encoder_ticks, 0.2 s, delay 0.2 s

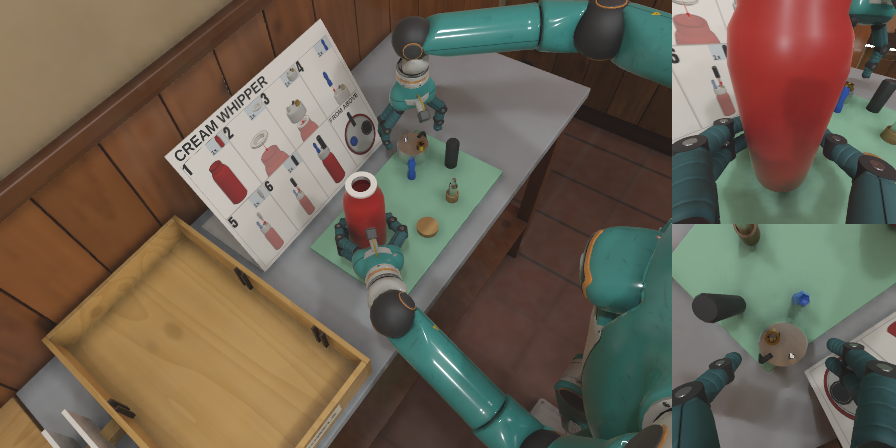R joints 84 39 -64 58 80 -87 -20, 606 -191 80, 0 0 -100, 58 82 0, 94, tips 0 -56 146, 12 55 147, -12 54 147. L joints 21 -3 -1 103 -141 52 -132, 551 38 66, 72 -61 -33, -65 -76 0, 69, tips 0 43 145, 12 -43 147, -12 -44 147. Torso joints 467. Base. Camera 187 417 892, 42 -35 -84, -77 -63 -12
2999,2495,1316,2709,2955,1063,1822,94,0,-56,146,12,55,147,-12,54,147,2286,2009,2039,3217,441,2643,545,69,0,43,145,12,-43,147,-12,-44,147,467,0,0,2048

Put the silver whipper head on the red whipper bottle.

2981,2483,1288,2691,2956,1105,1815,81,0,-50,146,12,49,147,-12,47,147,2285,2009,2039,3218,442,2643,545,55,0,11,138,12,-17,142,-12,-18,143,467,0,0,2048
